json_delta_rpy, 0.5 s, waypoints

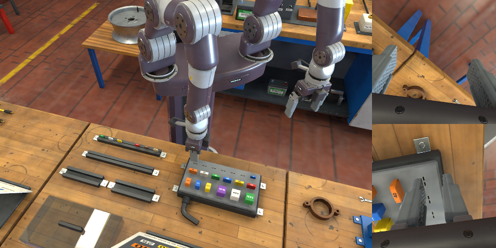R 302 -126 79, 1 1 -100, -83 55 0, 25. L 318 253 216, 0 0 -100, 0 100 0, 94. Base. Camera 816 -319 855, -64 20 -74, 29 96 0

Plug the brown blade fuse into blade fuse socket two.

{"right": {"position": {"x": -125.3, "y": -162.5, "z": -8.7}, "rotation": {"roll": -0.4, "pitch": 0.3, "yaw": 0.0}}, "left": {"position": {"x": -0.2, "y": -1.2, "z": 0.3}, "rotation": {"roll": 0.1, "pitch": -0.1, "yaw": 0.0}}}
